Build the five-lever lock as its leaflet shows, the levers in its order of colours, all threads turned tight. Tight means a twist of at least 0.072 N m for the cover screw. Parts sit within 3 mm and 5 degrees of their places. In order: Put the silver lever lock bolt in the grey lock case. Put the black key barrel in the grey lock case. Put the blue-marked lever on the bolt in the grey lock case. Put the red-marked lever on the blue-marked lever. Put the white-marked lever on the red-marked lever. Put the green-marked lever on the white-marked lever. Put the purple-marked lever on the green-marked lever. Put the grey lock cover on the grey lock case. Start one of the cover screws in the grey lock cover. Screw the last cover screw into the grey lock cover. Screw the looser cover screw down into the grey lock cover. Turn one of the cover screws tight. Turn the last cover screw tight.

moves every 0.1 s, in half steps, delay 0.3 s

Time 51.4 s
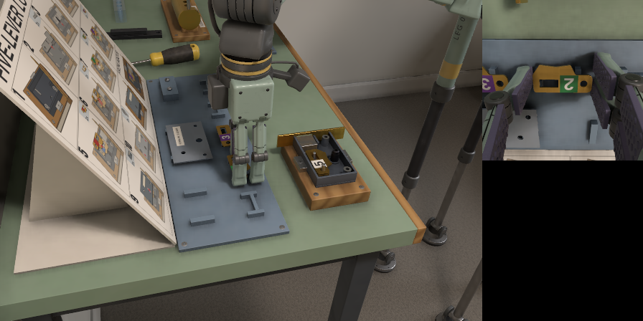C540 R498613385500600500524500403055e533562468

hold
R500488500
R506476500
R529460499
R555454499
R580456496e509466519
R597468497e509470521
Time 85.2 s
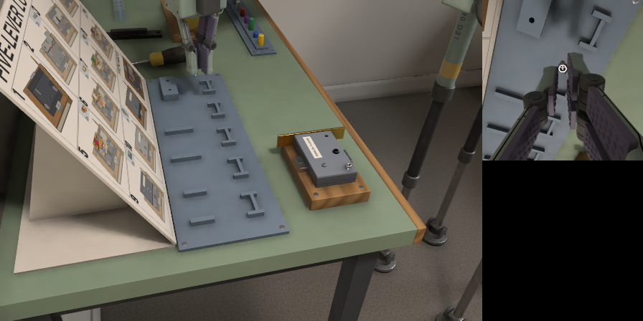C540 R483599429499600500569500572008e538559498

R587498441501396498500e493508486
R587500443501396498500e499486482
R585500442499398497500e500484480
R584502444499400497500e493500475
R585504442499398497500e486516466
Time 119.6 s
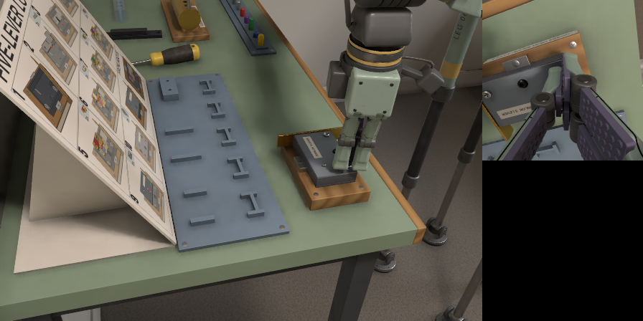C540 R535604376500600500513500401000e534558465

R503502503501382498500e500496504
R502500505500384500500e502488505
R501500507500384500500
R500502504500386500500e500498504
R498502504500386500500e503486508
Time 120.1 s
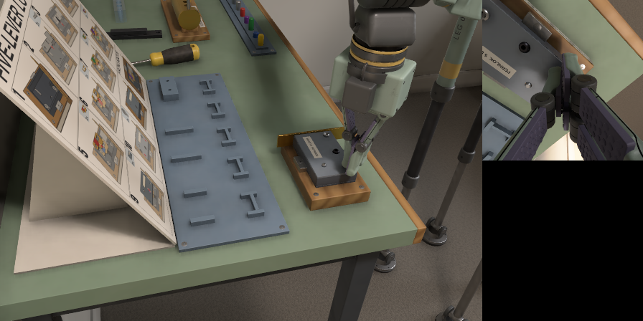C540 R536604377500600500593500464000e534560466

R498498506500382500500
R498500504500384500500e497510501
R497502503500384500500e502490505
R497500503500384500500e502492501
R495500502500384500500
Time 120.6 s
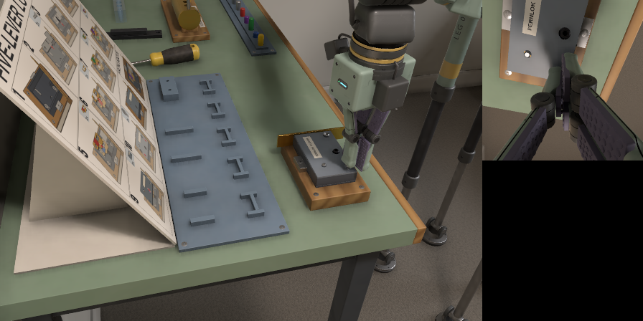C540 R536604378500600500578500563000e533562467

R494502500500382500500e500498500
R494502500500382500500e503488499
R496498498500382500500
R497500497500384500500e499506497
R497502497500384500500e503488499
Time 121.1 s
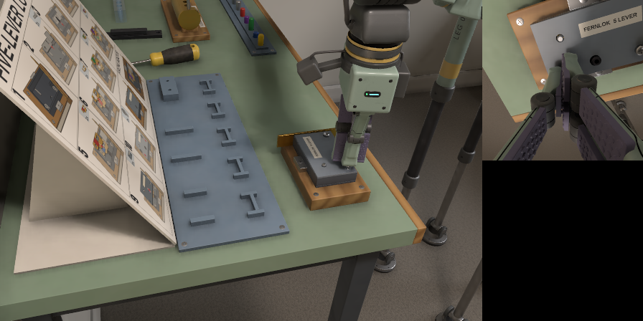C540 R535604379500600500483500599000e534560467

R496500498500396500500e502492501
R499504497500408500500
R499510497500438500500
R500514500
R500516500500516500500e500502506
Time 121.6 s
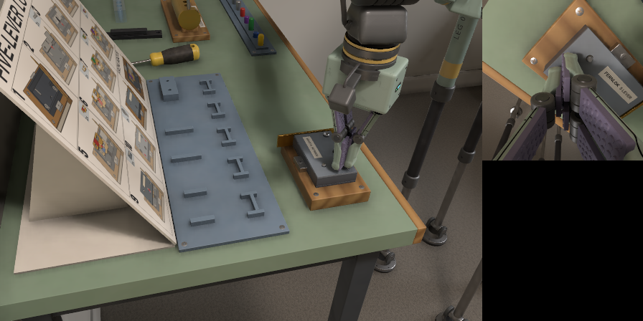C540 R534604378500600500407500538000e533561467

R499520502501548498500e501494507
R501524503501580498500e501492507
R503528503503604499500e501494507
R503528503502616501500e503488508
R504528502503616499500e504486506
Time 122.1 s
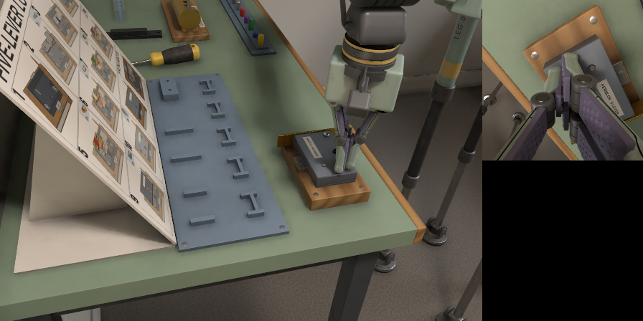C540 R534605378500600499409500540000e533560467

R504528502503616499500e504486506
R504530502501618498500e501498503
R504530500501616498500e500500504
R505530498501618498500e502494501
R503530497503616499500e505484498
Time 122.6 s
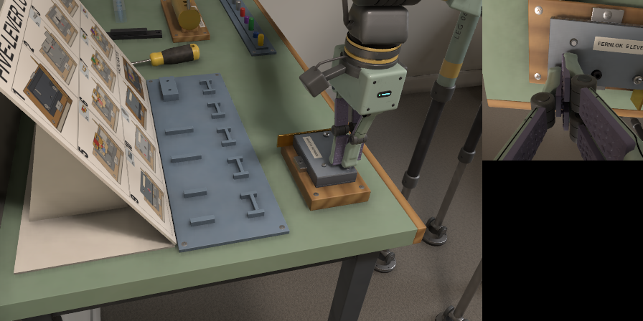C540 R535605379499600499487501599000e535555469

R503530497503616497500e507480499
R502530494502618496500e502496496
R502530494501618498500e496512494
R500530494501618498500e498506495
R500530494502616496500e495514491
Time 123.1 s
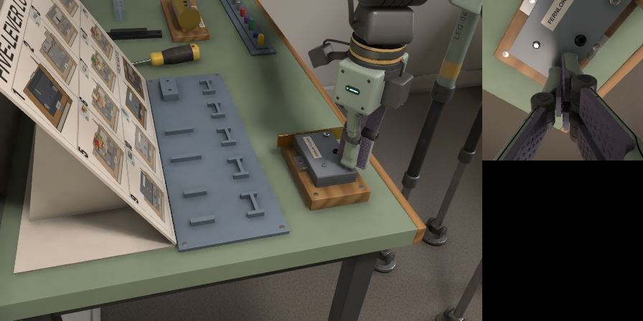C540 R536605378499600499579501561000e537550469

R498530495502616496500e494516493
R498530495501618498500e498508495
R498530495501618498500e494516498
R495530496501618498500e496512500
R495530496501616498500e494514498
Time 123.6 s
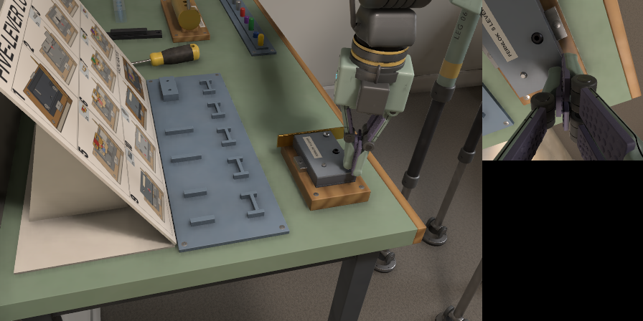C540 R536605377499600500593500462000e537550467

R494530498501616498500e494516500
R494530498499618497500e497508501
R494530500499618497500e498506504
R495530502501616498500e497510503
R495530502501618498500e493518501
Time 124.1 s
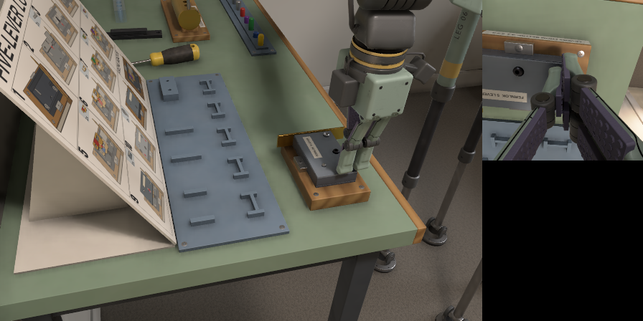C540 R535605376499600500513500401000e537550466

R495530502500620500500
R497530503500616500500
R497530503501592498500
R497530503501564498500
R499530502501536498500e501496503
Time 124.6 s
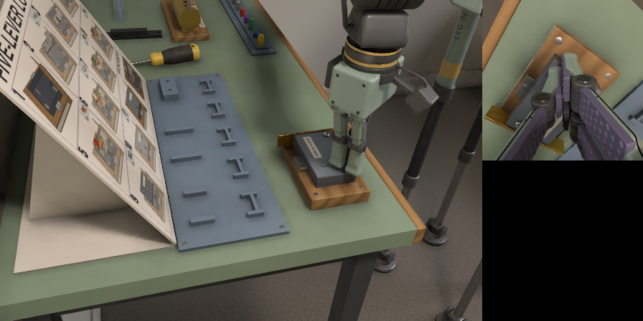C540 R534605377499600499421499439000e537549467

hold
hold
hold
R500514500503500499500
R500502500503490499500
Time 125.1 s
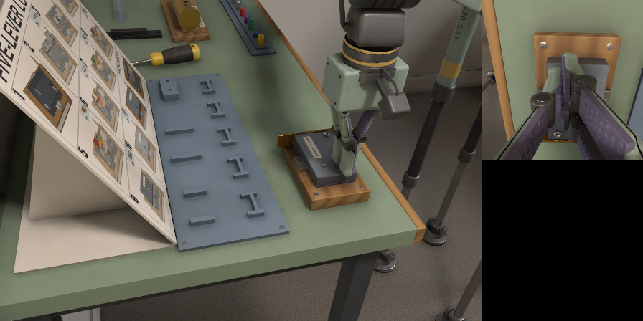C540 R534605377500600499404500473000e538547468

R501498498500458500500
R502498496498426499500
R502500496500402500500e491524496
R502502496500388500500
R503502497500384500500e491526496
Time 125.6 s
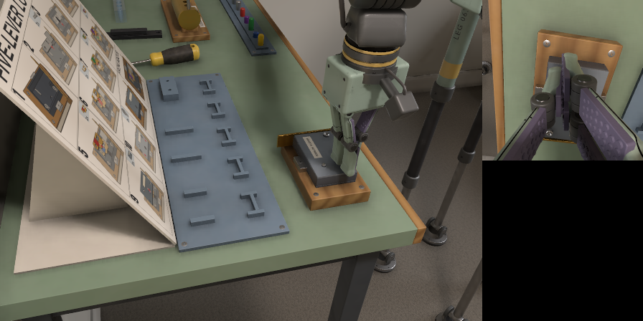C540 R534604377500600500415500447000e537550467

R505500498500384500500
R504500500500382500500e493524497
R504502500500382500500
R504502502500382500500e494524498
R506500502500386500500
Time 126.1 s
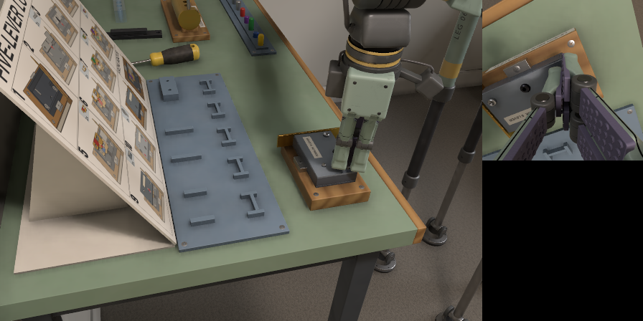C540 R535604376500600500502500400000e535556466

R505500504500386500500e494522498
R503500503500384500500e499502502
R502502505500384500500e502488505
R502502505500384500500
R500500504500384500500e497510501
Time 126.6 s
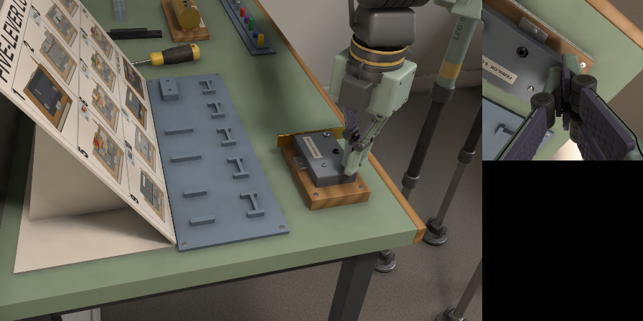C540 R536604377500600500588500453000e533561466

R498502504500382500500e502492505
R498500504500382500500e502490505
R498500504500386500500
R497502503500384500500e499502502
R495502502500384500500e503488503
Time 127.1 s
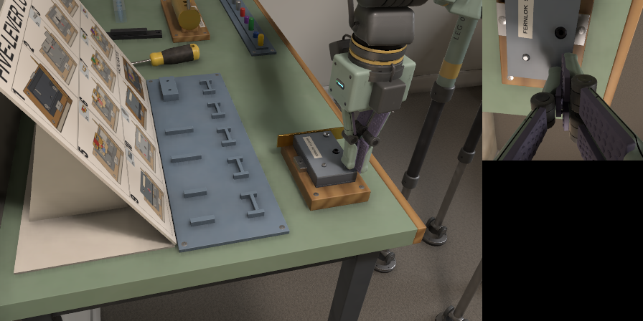C540 R536604378500600500584500554000e534560467

R495498502500382500500
R495500502500384500500e498508499
R496502500500384500500e502490501
R496500498500382500500e502492501
R496500498500386500500
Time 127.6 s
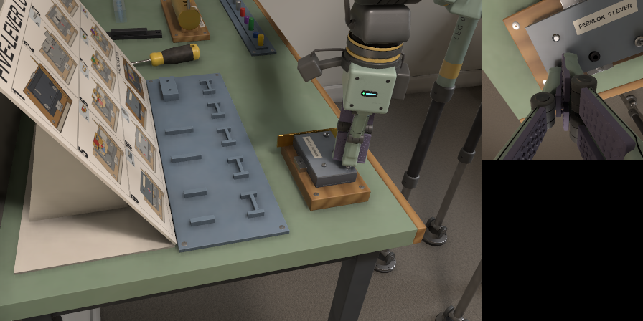C540 R535605379500600500494500600000e533562467

R495502496500386500500e496520494
R497502497500392500500
R499502497500406500500
R499510497500440500500e497514497
R498514499
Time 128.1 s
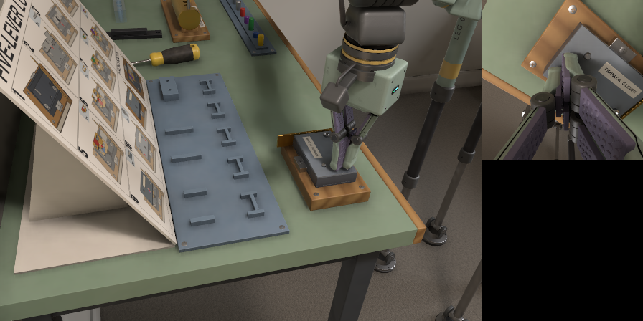C540 R534605378500600500411500546000e533564466

R500518500500516500500
R499522502500546500500
R501526503500578500500e501494507
R501528503503602499500e502490510
R503530503503616499500e502490505
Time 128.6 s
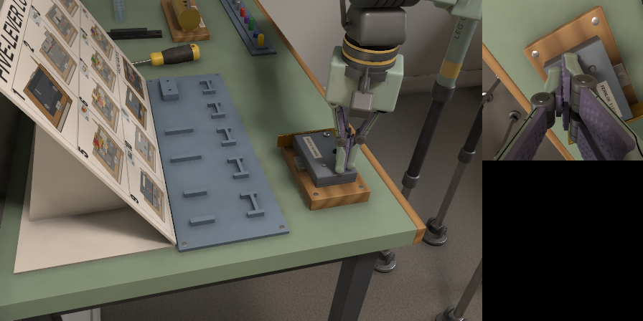C540 R534605378500600499406500535000e532565466

R503530503503620499500e501492507
R504530502503620499500e502490505
R504530502503618499500e503488503
R504530500501616498500e504486502
R503530499501616498500e505484504
